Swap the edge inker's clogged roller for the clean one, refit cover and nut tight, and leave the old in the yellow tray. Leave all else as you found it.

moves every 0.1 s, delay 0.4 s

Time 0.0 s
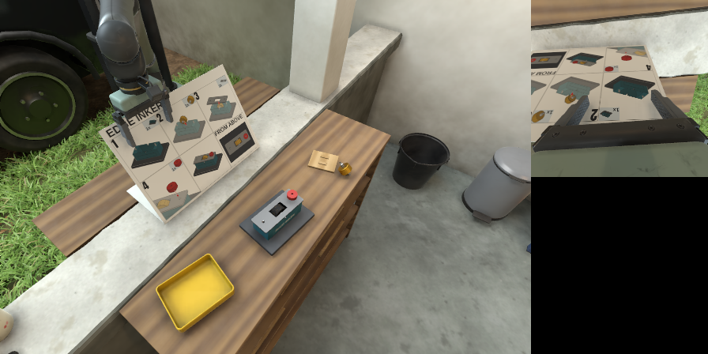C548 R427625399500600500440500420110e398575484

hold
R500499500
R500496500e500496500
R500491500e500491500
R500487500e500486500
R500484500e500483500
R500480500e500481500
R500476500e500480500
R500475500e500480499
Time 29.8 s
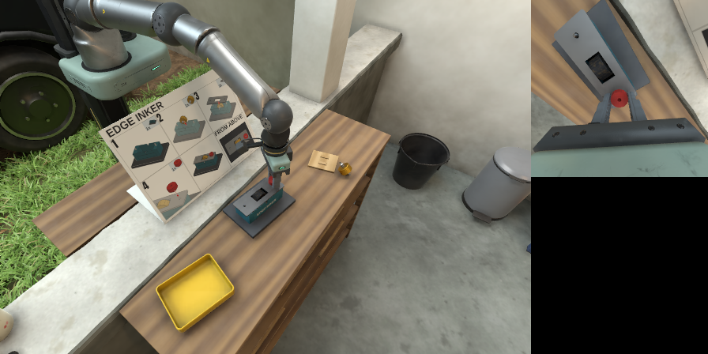C548 R507665391500600500471500596029e442578448

R499499500500447500500
R500499500500446500500
R500498499500446500500
R500498499500445500500
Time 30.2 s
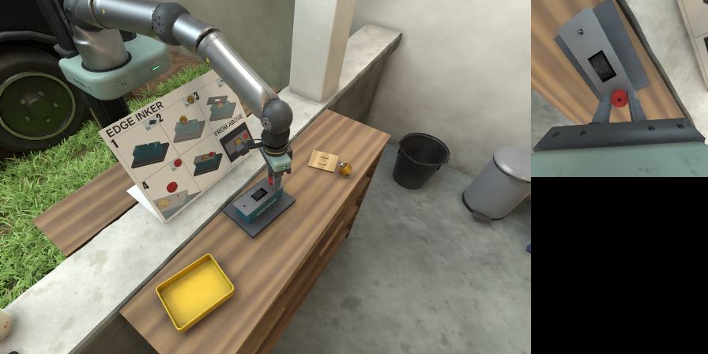C548 R507665391500600500456500590029e442578448

R501498499500445500500
R501498499500445500500
R501498499500446500500
R502498499500446500500
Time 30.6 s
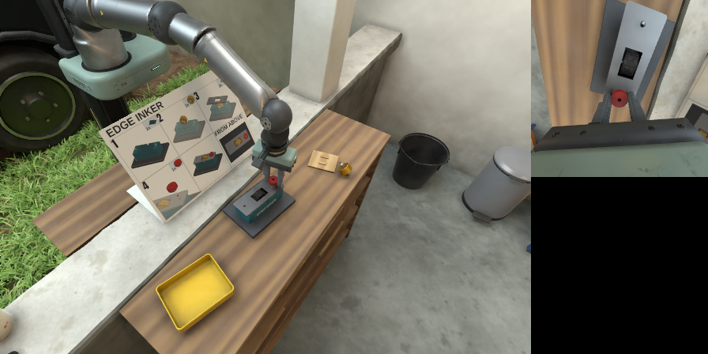C548 R506665391500600500405500530029e441576446

R502498499500445500500
R502498499500445500500
R502498499500445499500
R503498500500446499500
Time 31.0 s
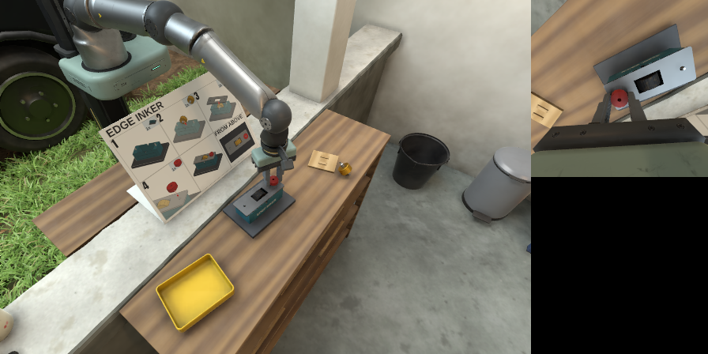C548 R506665391500600500414500449029e439576443

R503498500500446499500
R503498501500445499500
R503498501500445499500
R503498501501445499500
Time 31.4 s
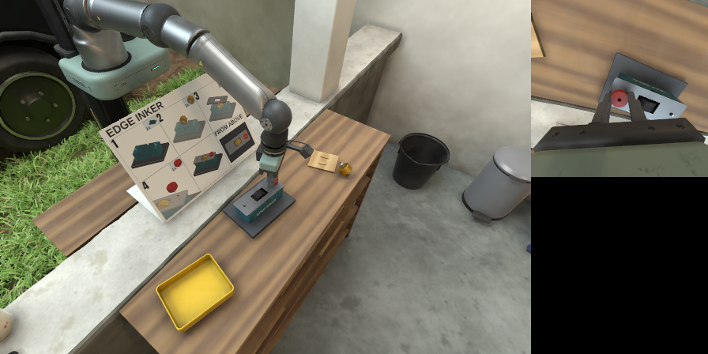C548 R506665391499600500481500402029e437576441

R502498502501446500500
R502498502501446500500
R502498502501445500500
R502498502501445500500
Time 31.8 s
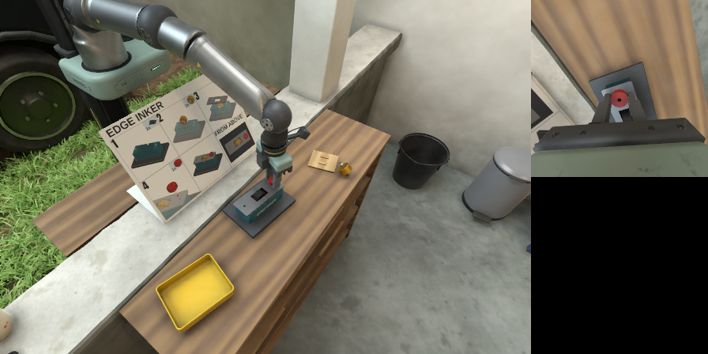C548 R506665391499600500551500414029e436576439

R501498502501445500500
R501498502501449500500
R501498502501469500500
R500498502500490500500
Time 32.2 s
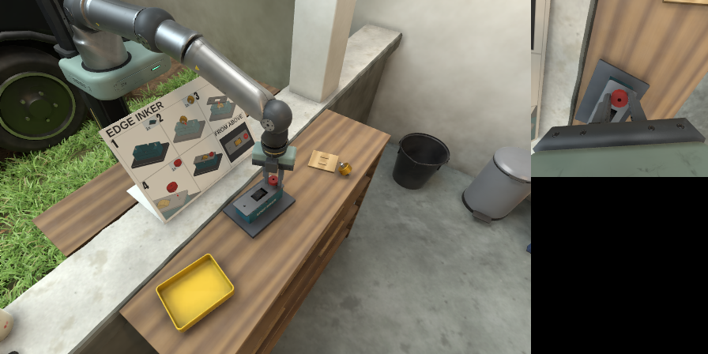C548 R506665391500600500599500490029e434577437

hold
R500498502501500500500
hold
hold
